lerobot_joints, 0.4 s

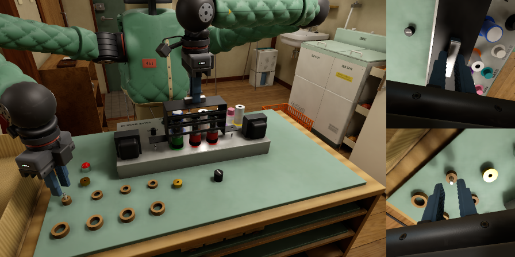R joints 119 47 -124 95 -72 76 -25, 832 -325 68, 1 0 -100, -91 41 -1, 20. L joints 113 31 -96 102 110 -91 -19, 728 27 213, 0 1 -100, -100 -1 0, 13. Torso joints 489. Base. Camera 1303 -129 470, -83 22 -51, 25 97 0
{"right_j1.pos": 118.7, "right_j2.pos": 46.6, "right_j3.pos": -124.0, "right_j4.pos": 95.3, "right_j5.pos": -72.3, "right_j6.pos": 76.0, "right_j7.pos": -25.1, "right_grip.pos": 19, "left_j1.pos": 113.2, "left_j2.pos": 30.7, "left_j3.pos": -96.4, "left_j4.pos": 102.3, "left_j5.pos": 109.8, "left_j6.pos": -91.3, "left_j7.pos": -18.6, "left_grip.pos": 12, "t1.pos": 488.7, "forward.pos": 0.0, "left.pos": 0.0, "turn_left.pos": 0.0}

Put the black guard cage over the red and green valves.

{"right_j1.pos": 118.7, "right_j2.pos": 46.6, "right_j3.pos": -124.0, "right_j4.pos": 95.2, "right_j5.pos": -72.3, "right_j6.pos": 76.0, "right_j7.pos": -25.1, "right_grip.pos": 19, "left_j1.pos": 112.9, "left_j2.pos": 30.8, "left_j3.pos": -96.7, "left_j4.pos": 102.5, "left_j5.pos": 109.5, "left_j6.pos": -91.0, "left_j7.pos": -18.5, "left_grip.pos": 0, "t1.pos": 488.7, "forward.pos": 0.0, "left.pos": 0.1, "turn_left.pos": 0.0}
